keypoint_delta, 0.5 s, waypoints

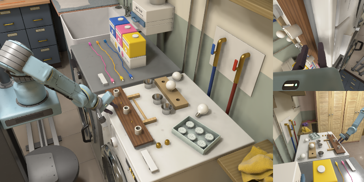R -127 851 938, 61 74 29, -66 68 -33, 29. Base. Camera 883, 0 61 79, 100 0 0

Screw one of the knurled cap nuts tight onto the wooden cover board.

R498458500 B500500500
